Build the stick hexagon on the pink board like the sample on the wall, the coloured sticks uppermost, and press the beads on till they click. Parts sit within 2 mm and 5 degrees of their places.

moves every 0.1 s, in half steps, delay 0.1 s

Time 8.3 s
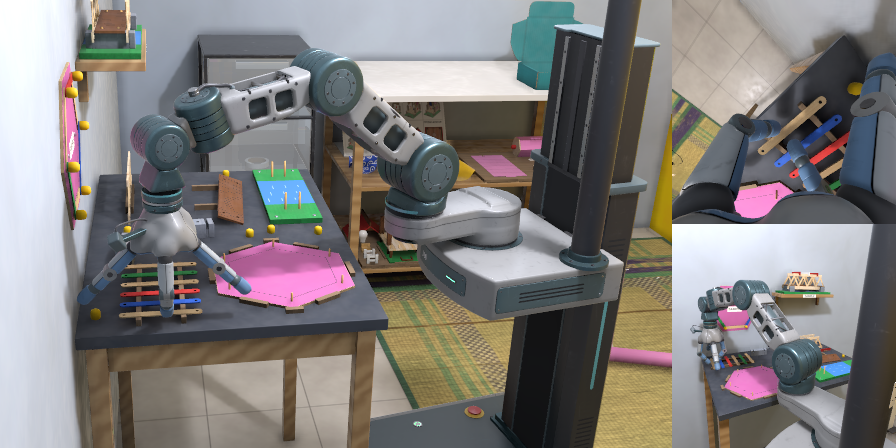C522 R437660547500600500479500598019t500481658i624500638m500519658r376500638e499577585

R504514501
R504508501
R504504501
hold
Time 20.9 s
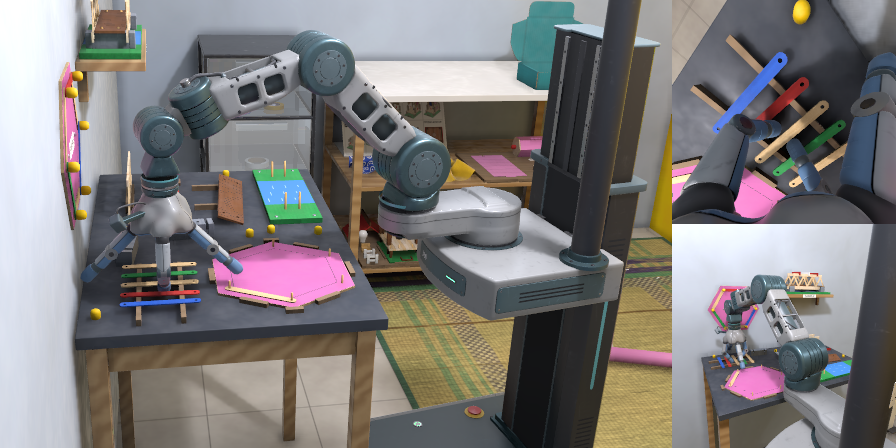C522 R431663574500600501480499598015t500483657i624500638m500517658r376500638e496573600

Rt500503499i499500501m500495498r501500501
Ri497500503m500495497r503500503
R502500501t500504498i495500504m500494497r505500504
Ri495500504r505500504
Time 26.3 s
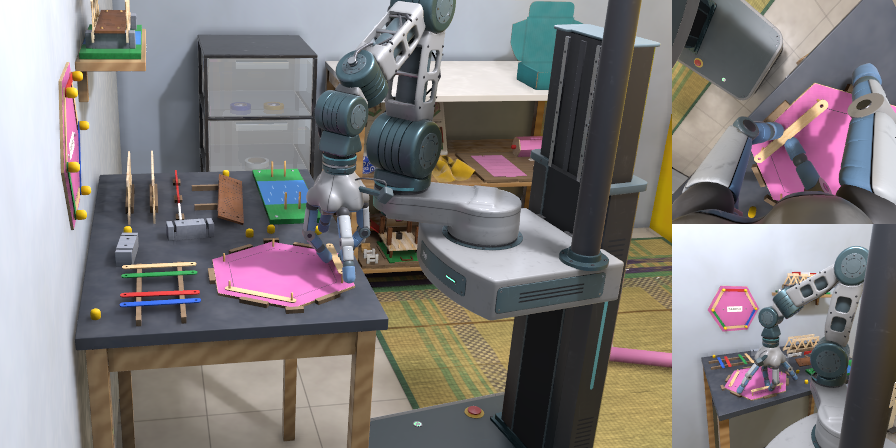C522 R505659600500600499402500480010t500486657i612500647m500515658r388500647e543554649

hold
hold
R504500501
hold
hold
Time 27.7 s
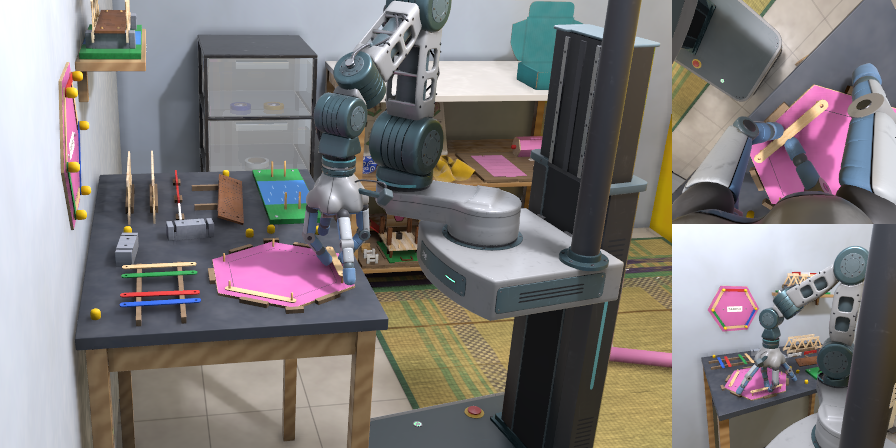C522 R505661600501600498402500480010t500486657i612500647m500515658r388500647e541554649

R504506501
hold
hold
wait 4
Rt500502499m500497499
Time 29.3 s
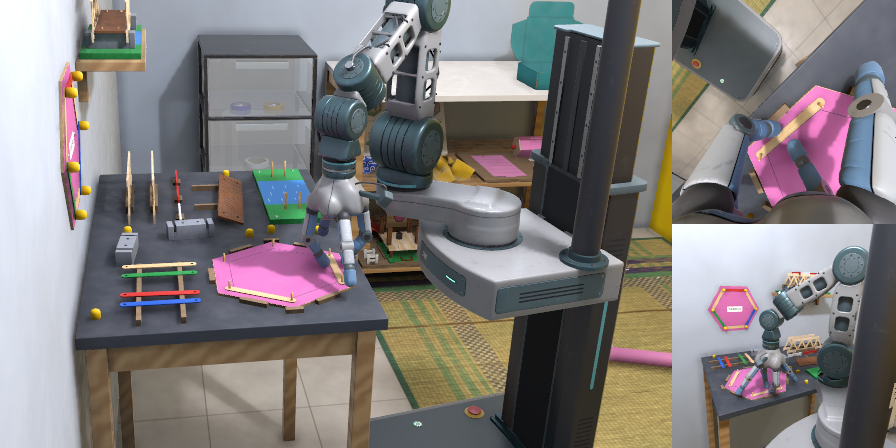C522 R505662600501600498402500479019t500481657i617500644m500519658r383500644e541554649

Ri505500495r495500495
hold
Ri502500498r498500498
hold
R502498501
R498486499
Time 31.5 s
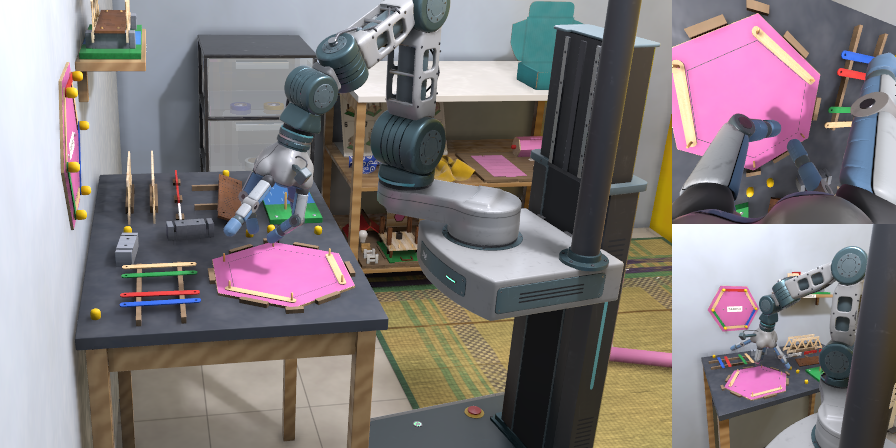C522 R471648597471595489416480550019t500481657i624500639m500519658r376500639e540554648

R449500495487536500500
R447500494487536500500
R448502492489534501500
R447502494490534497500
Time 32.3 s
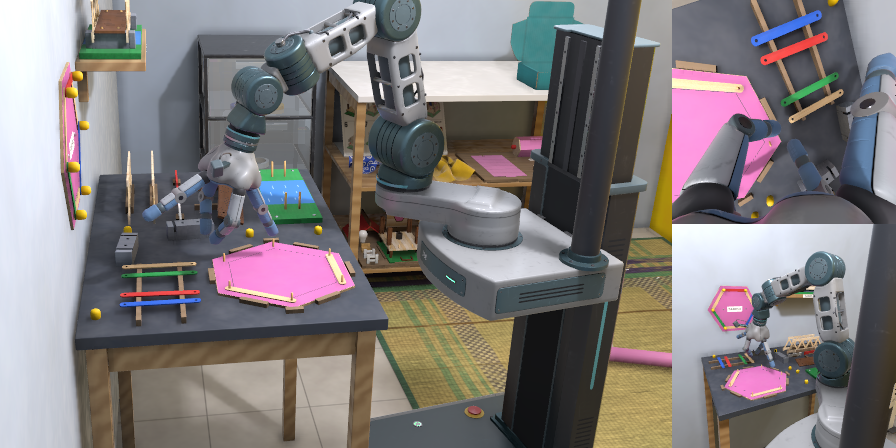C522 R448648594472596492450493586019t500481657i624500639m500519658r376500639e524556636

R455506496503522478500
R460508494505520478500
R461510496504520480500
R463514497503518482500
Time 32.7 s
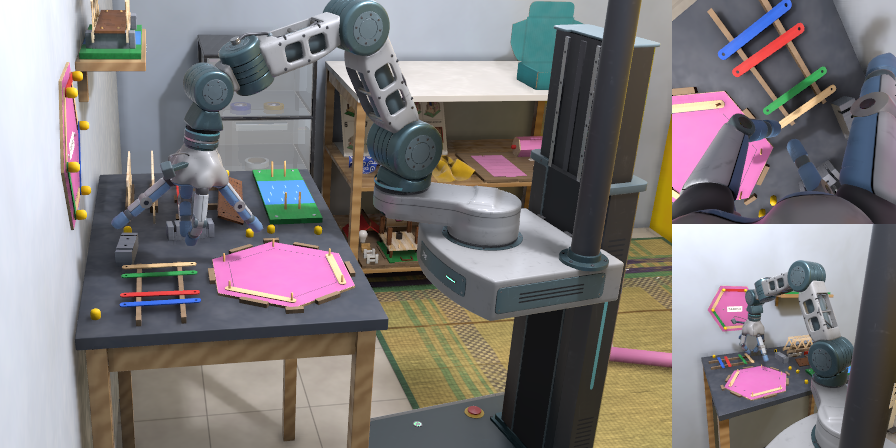C522 R438649593488599496465499594019t500481657i624500639m500519658r376500639e510562627

R465516498504518487500
R468522496503514490500
R474528496502512494500
R484526499
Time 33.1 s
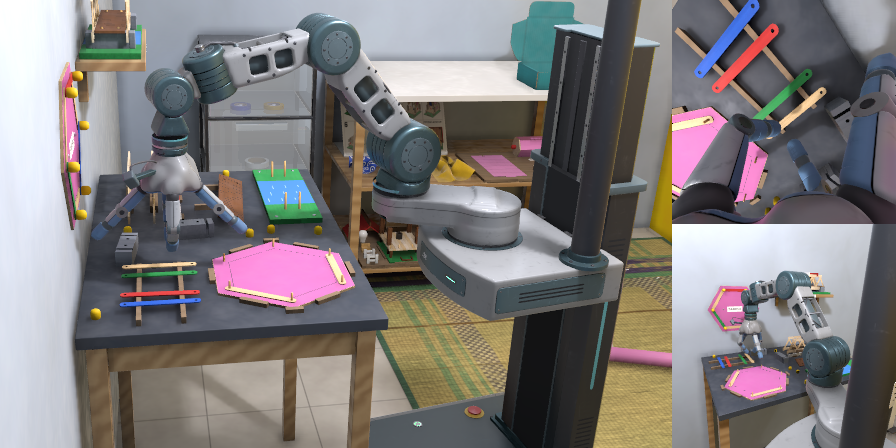C522 R431652592499600500477500597019t500481657i624500639m500519658r376500639e498569621

R492520500
R498510499499500502500
hold
hold
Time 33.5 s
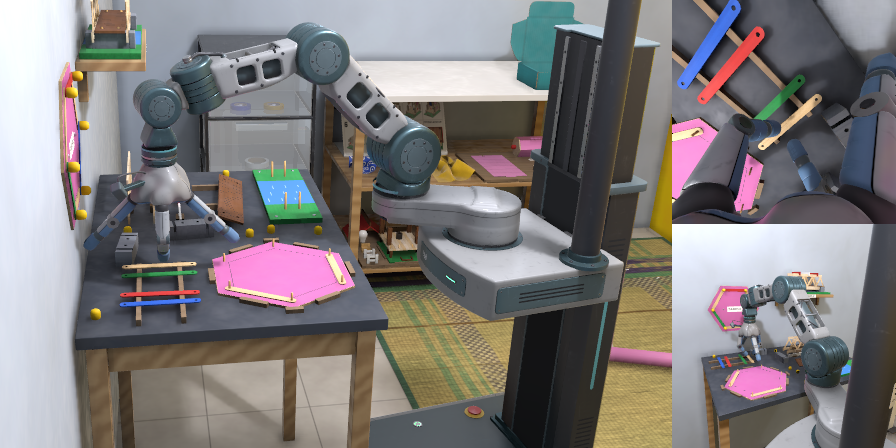C522 R428656592500600500480500598019t500481657i624500639m500519658r376500639e495573619

hold
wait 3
R502506501
R502510501
R504518499
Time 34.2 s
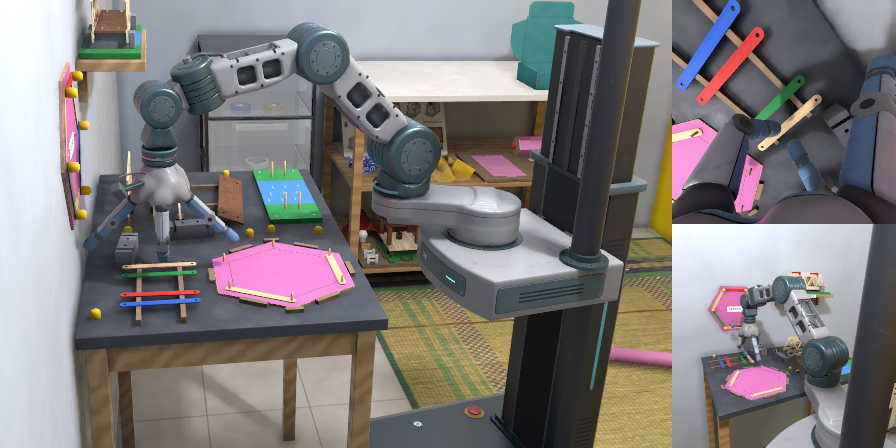C522 R428657592500600500480500598019t500481657i624500639m500519658r376500639e495573619

R504522499
R503524499
R502520501
R504514501
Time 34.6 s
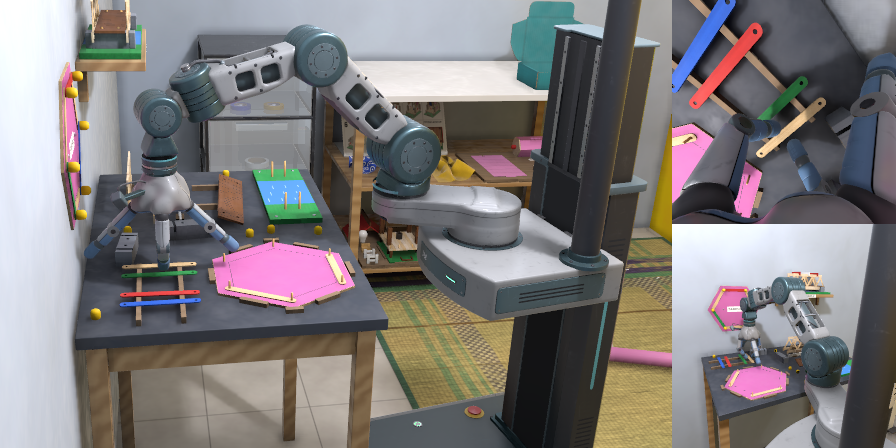C522 R428661592500600500480500598019t500481657i624500639m500519658r376500639e494574619

R504508501
hold
hold
hold
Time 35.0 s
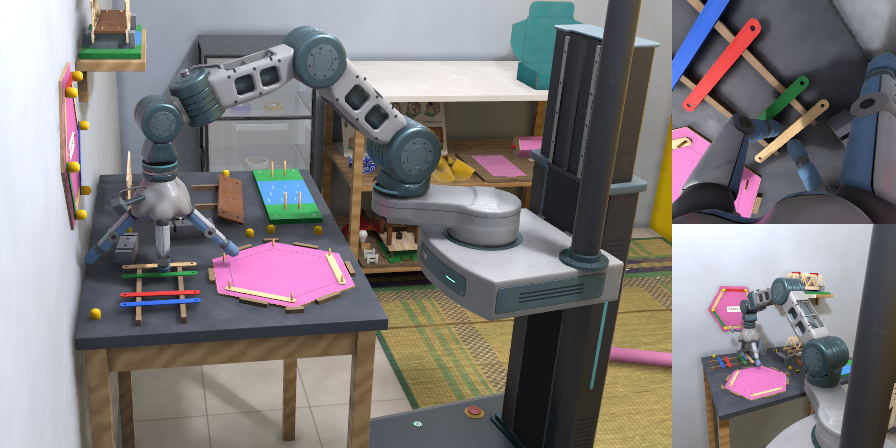C522 R428663592500600500480500598019t500481657i624500639m500519658r376500639e493574619

Rt500505500m500494500
hold
Rt500505500
Rt500503498i499500501m500494497r501500501
Ri497500503r503500503
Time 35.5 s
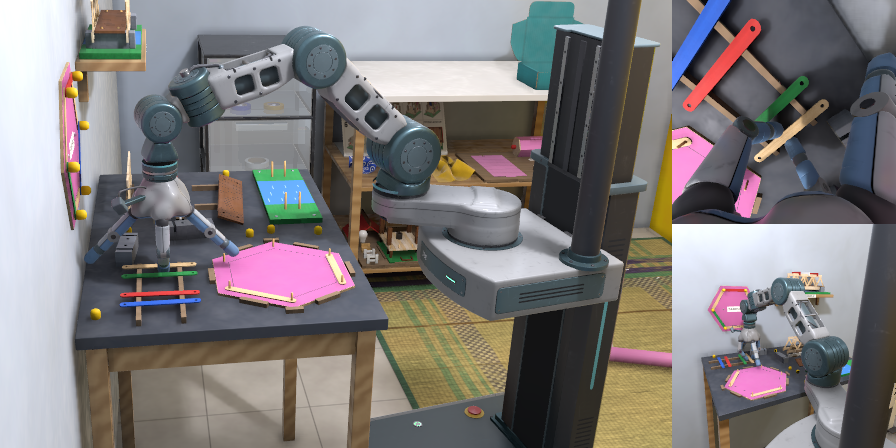C522 R428663592500600500480500598011t500485658i624500639m500515658r376500639e493574619

Rt500504498i496500504m500493497r504500504
Ri496500504m500494498r504500504
Ri497500503r503500503
R504494501i497500502r503500502
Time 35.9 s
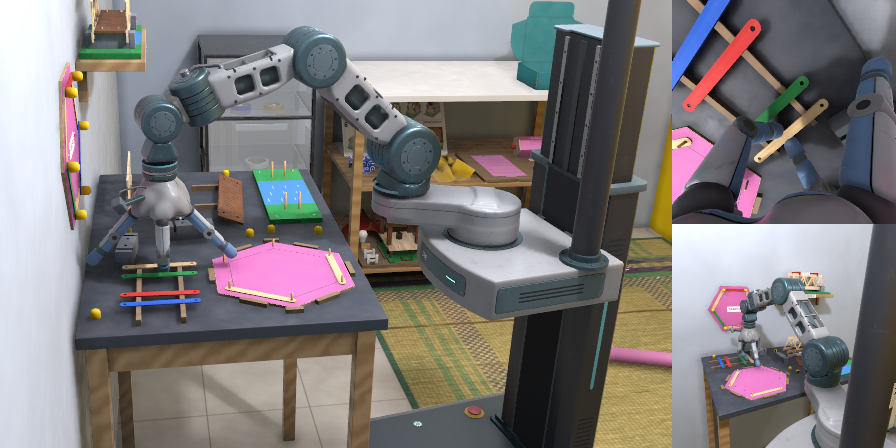C522 R428663592500600500480500598010t500486657i620500642m500514658r380500642e493574619

R508480502
R515466507499498502500
R525456514498494508500i495500503m500494497r505500503
R534456519495490515500i495500504r505500504
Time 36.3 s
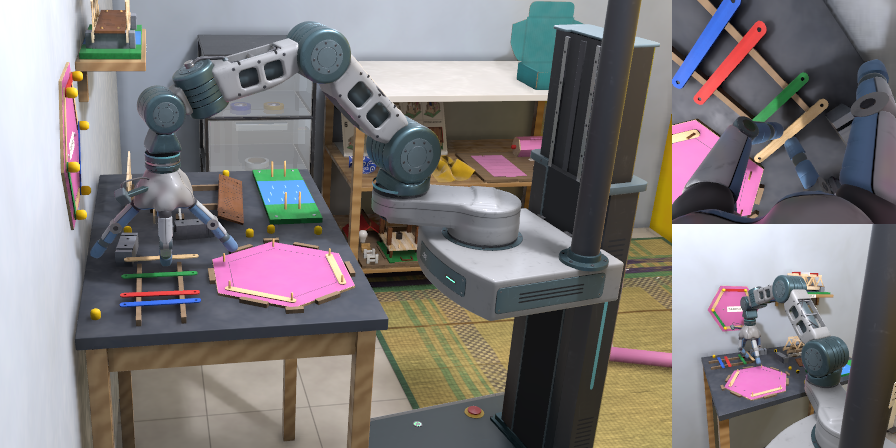C522 R430658592499600500479500598010t500486657i617500644m500514658r383500644e495572620

R539464523495488522500
R543476524496486526500e565462547
R547486525495484530500e570466551
R551490531495482530500
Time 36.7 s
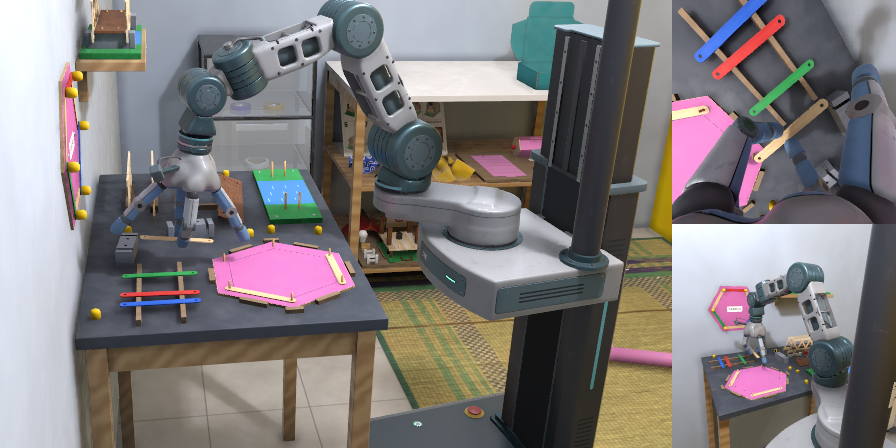C522 R437651596482598496470499595010t500486657i612500648m500514658r388500648e509562628

R559494531500478527500
R563498534505476516500
R562500536509476499500
R554504534512478483500
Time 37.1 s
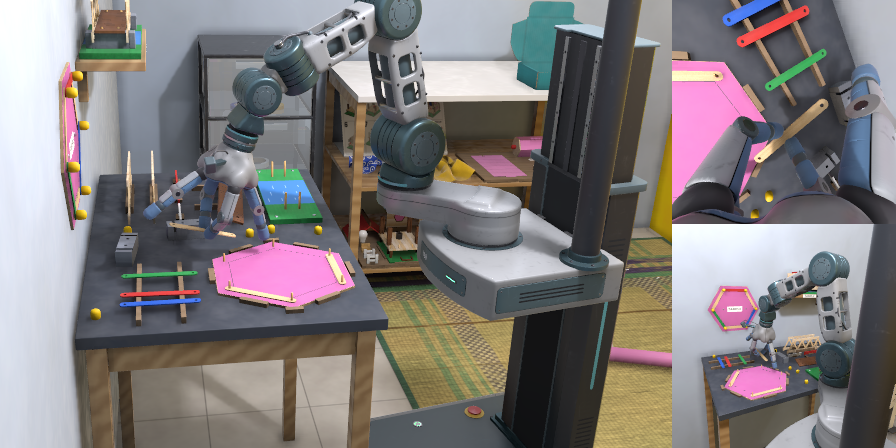C522 R448650603468594492456492589010t500486657i612500648m500514658r388500648e526556640

R546506527512480474500
R537508522510484474500
R533510521510486474500
R531514520508486475500
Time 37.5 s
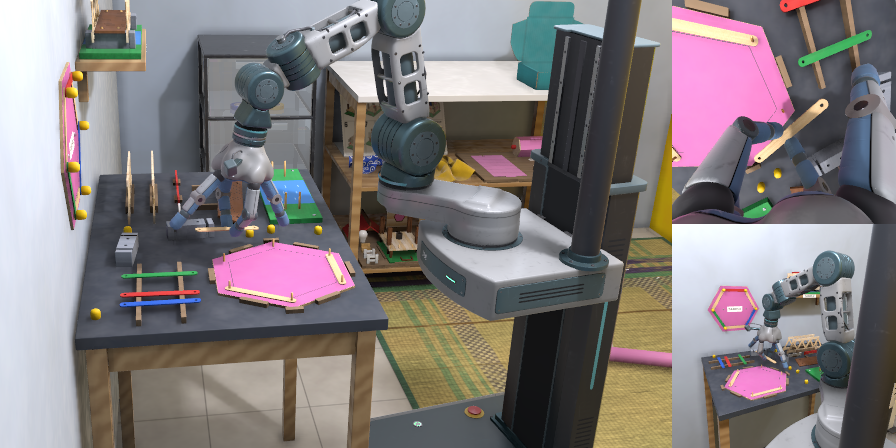C522 R458651609484599496443494582010t500486657i612500648m500514658r388500648e528555642

R529520520507488477500
R528526517505490483500
R527532515504492489500
R522530511500494494500
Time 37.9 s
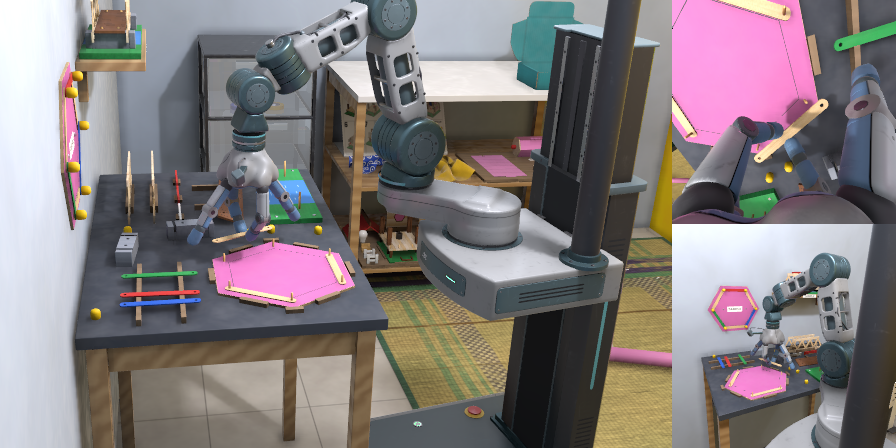C522 R464655612498600500435499576010t500486657i612500648m500514658r388500648e525556641

R514524509
R509516505
hold
hold
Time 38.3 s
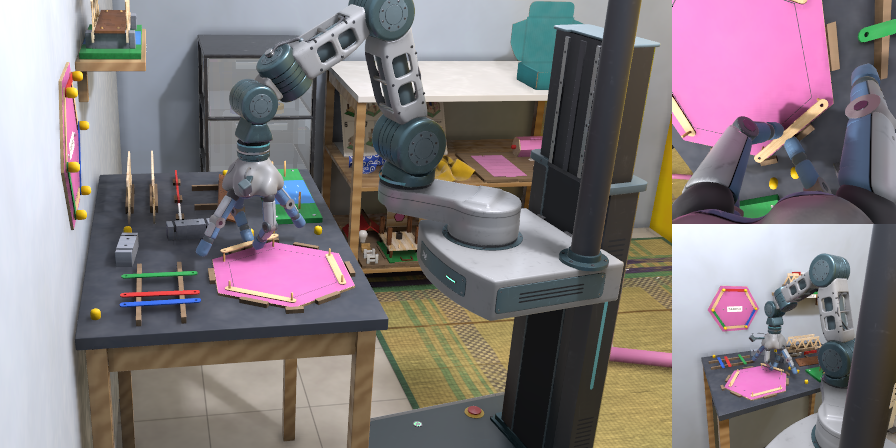C522 R466659614500600500434500575010t500486657i612500648m500514658r388500648e524557642

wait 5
R503496499496496505500
R503490499496494507500
R503492499496496505500
hold
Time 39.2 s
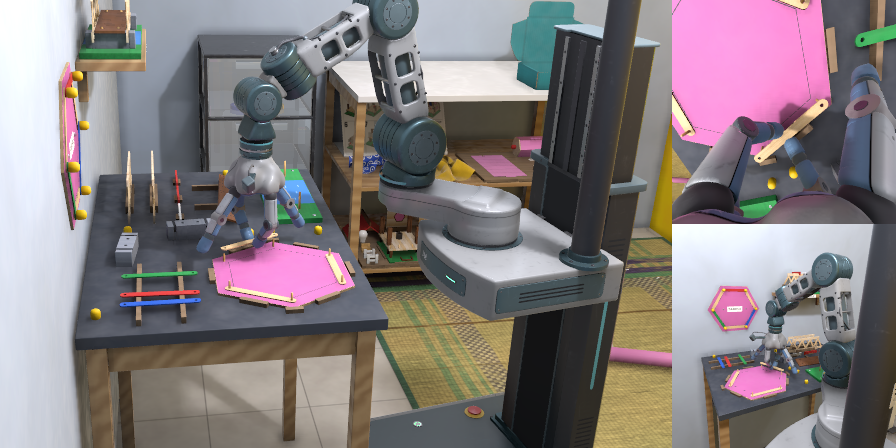C522 R466658613497600498432500574010t500486657i612500648m500514658r388500648e525556643

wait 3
R502500501
hold
R502500501499500502500
hold
hold
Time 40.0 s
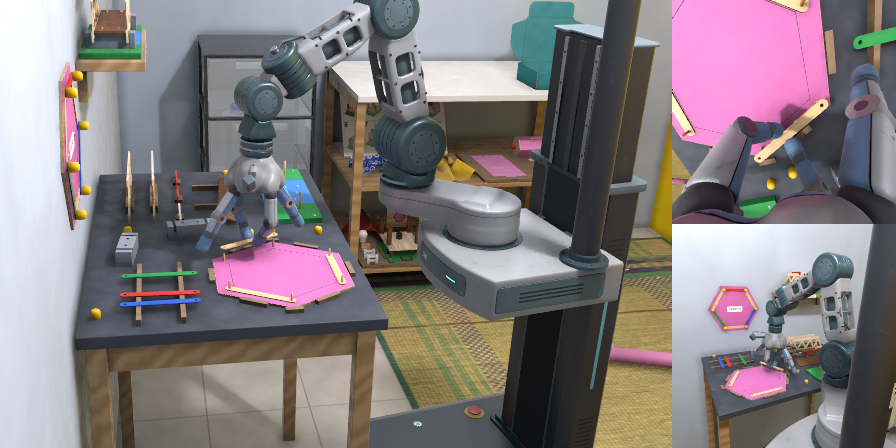C522 R466658613497600497432500573010t500486657i612500648m500514658r388500648e526556643

R502504501501502498500
R499508502504504495500
R500510500
R502510501
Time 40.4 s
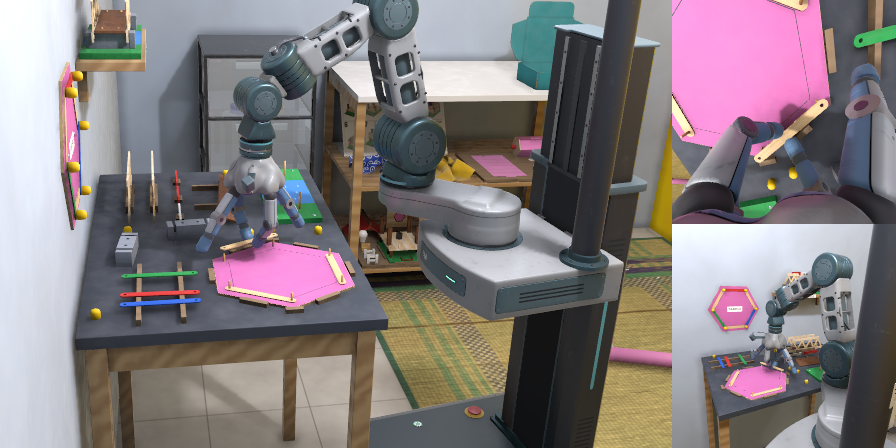C522 R466659613498600498433500574010t500486657i612500648m500514658r388500648e525556642

R504508501
R501508503
R502508501
R502508501
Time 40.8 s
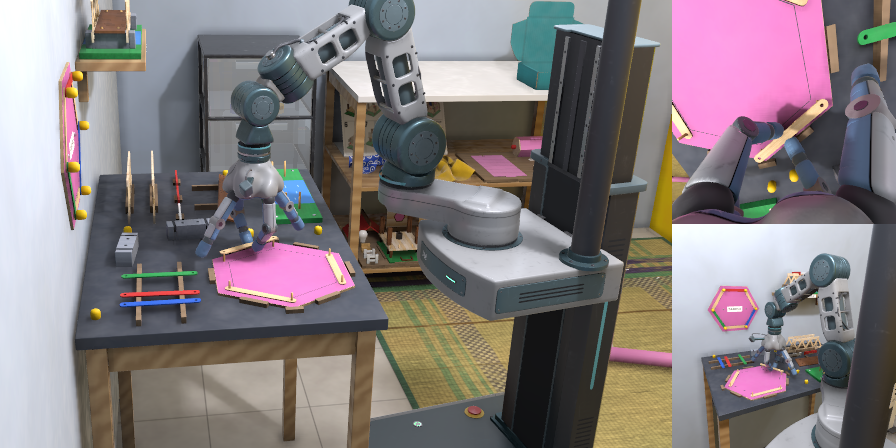C522 R466660613499600499433500575010t500486657i612500648m500514658r388500648e524557642

R502508501
R502506501
R502504501
hold
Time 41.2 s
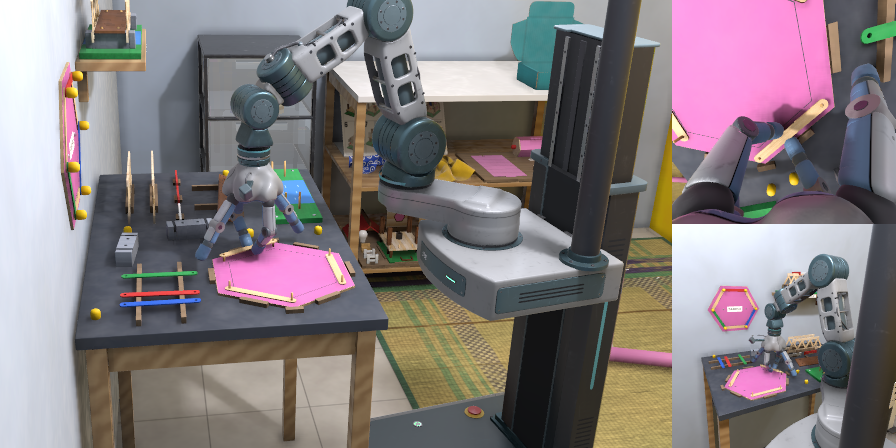C522 R466662613499600499433500575010t500486657i612500648m500514658r388500648e523557641

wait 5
Rt500502499m500497498
Rt500499500m500499500
Rt500498500m500502500
Rt500496500m500504500
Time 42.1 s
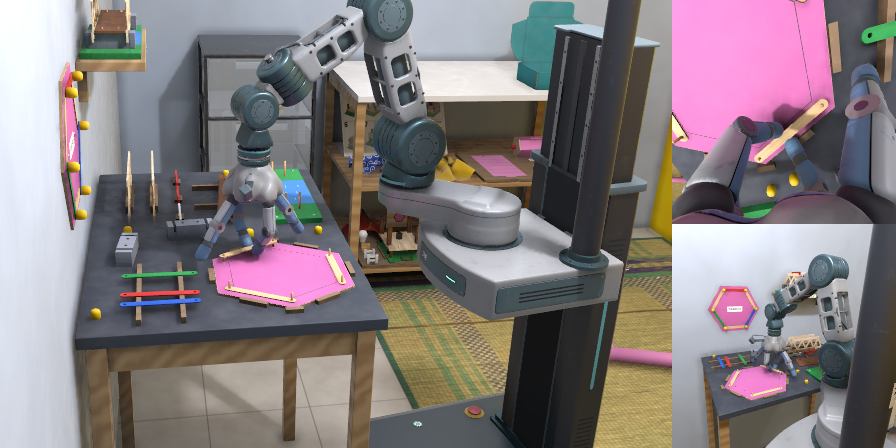C522 R466662613499600499433500575011t500485657i612500648m500515658r388500648e523557641

Rt500496500m500504500
Rt500498500i502500498m500504500r498500498
Rt500499500i507500495r493500495
Ri507500494m500502500r493500494
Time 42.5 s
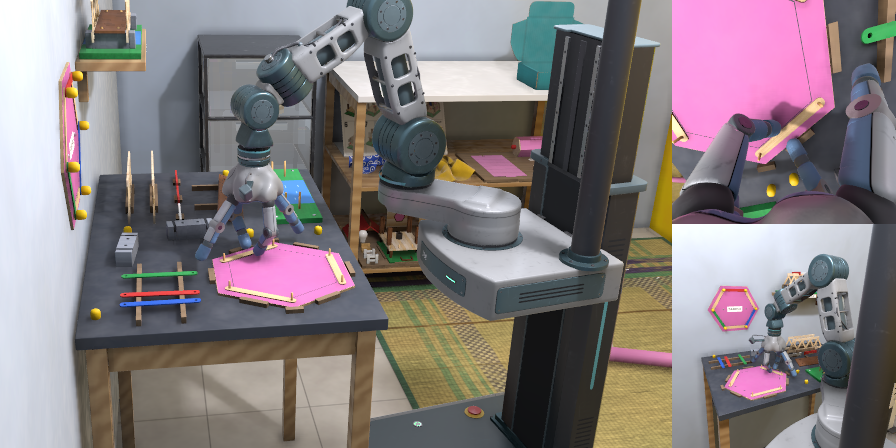C522 R466662613499600499433500575018t500481657i613500647m500518658r387500647e523557641

hold
hold
R501484498
R498466493499500502500m500502500
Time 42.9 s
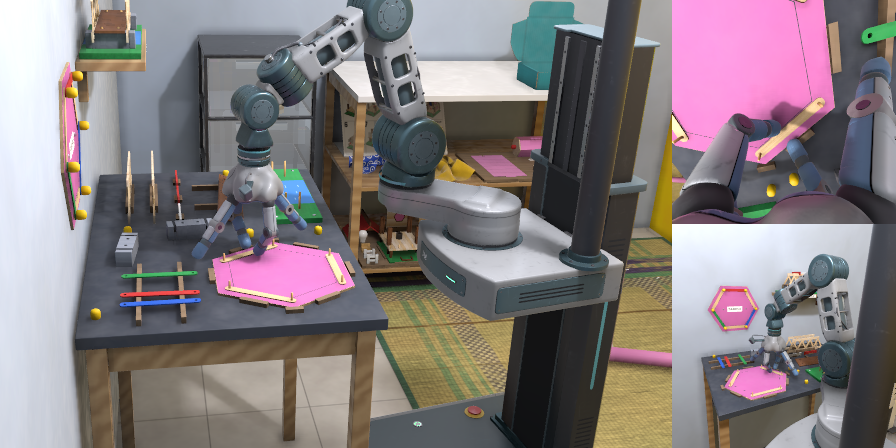C522 R466662613499600499433500575019t500481657i620500642m500519658r380500642e523557641

R491452476498506508500i502500499m500501500r498500499
R485448462496510513500i503500497m500499500r497500497
R480456450493512523500
R479470447489514530500i503500497r497500497
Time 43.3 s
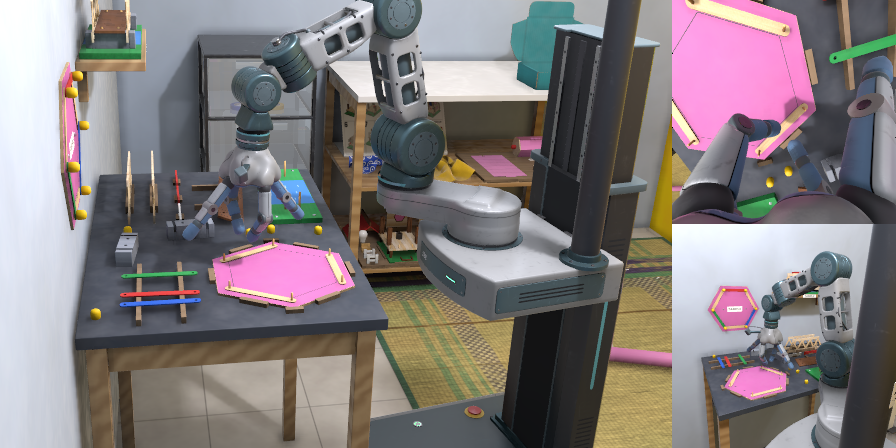C522 R462652607492600497437497578020t500481657i621500641m500520658r379500641e527555641

R478482443486516531500
R473490437485518529500
R465496424485520522500i501500499r499500499
R458500414484524512500
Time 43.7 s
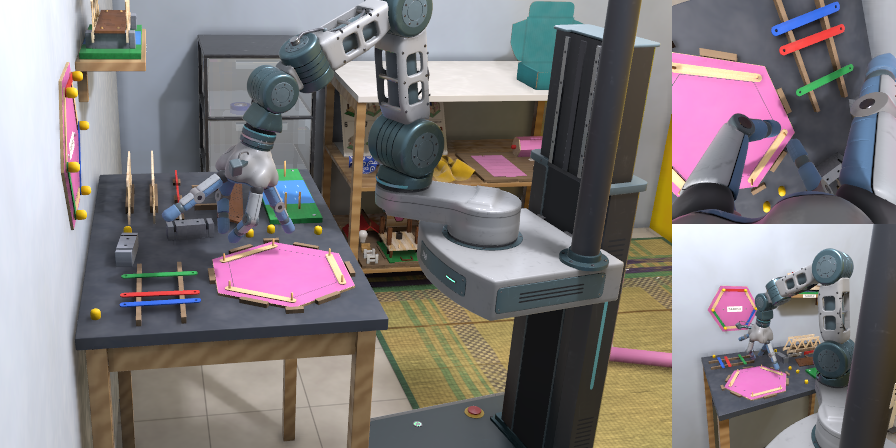C522 R456648595471595490448493585019t500481657i623500639m500519658r377500639e531554640

R454500406485526502500e439520433
R453502408488526492500
R459502422495522482500
R464504434504516474500
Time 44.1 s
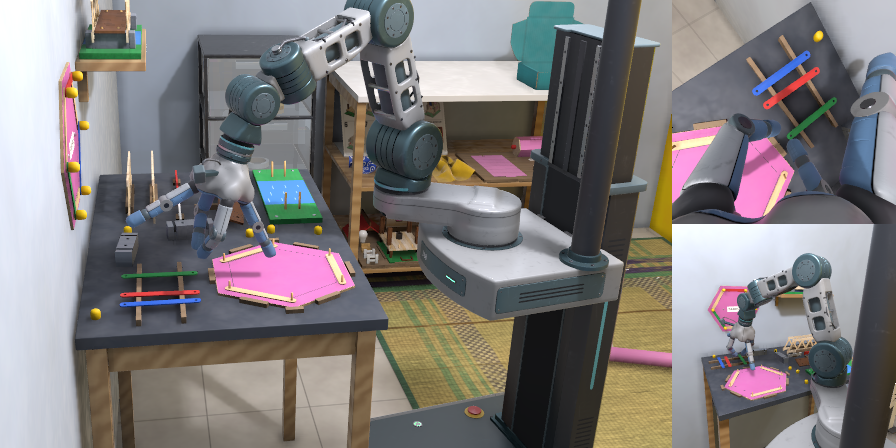C522 R446648576470594487465502594019t500481657i624500638m500519658r376500638e522557628

R469506444509512471500
R473510452509510471500
R476514457510510474500
R477518459509510478500
